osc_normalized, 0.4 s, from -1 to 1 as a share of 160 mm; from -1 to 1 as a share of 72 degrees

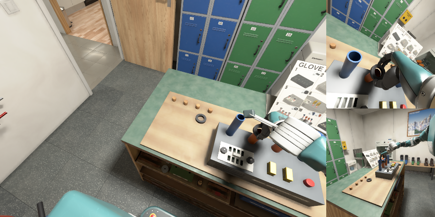R 529 -208 169, 15 -3 -99, 95 -26 15, 47, tips 15 15 124, 24 77 125, 6 77 125, -10 42 56, -22 41 51. Base. Camera 122 25 663, 56 25 -79, 40 -92 0

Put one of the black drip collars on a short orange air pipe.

[0.009, -0.004, -0.026, 0.011, 0.029, 0.000, 0.32, -0.008, -0.001, 0.000, 0.000, 0.000, 0.000, 0.000, 0.000, 0.000, 0.000, 0.000, 0.000, 0.000, 0.000, 0.000, 0.000, 0.000, 0.000]
